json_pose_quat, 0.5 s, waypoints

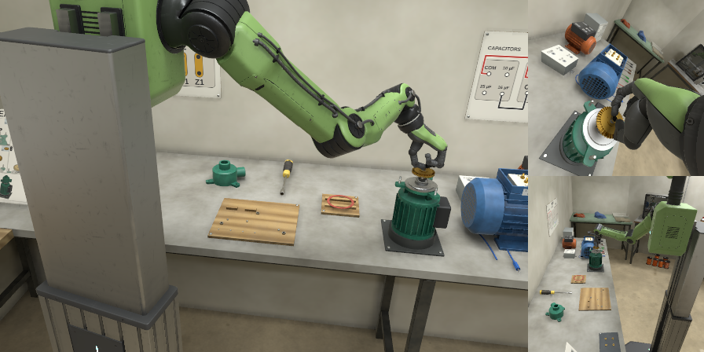R 519 -565 215, 0 0 -100, 20 -98 0, 0, tips 10 37 106, 24 53 109, 7 45 74, -10 41 66. Base. Camera -685 -543 767, 83 31 -46, 35 -94 2
{"arm": {"position": [0.519, -0.565, 0.215], "rotation": [0.001, 0.995, 0.101, -0.002], "gripper": 0.000, "thumb": [0.010, 0.037, 0.106], "index": [0.024, 0.053, 0.109], "middle": [0.007, 0.045, 0.074], "ring": [-0.010, 0.041, 0.066]}, "base": [0.000, 0.000, 0.000]}

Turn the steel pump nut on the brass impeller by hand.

{"arm": {"position": [0.519, -0.564, 0.214], "rotation": [0.001, 0.995, 0.101, -0.003], "thumb": [0.017, 0.041, 0.104], "index": [0.020, 0.048, 0.106], "ring": [-0.010, 0.041, 0.065]}}
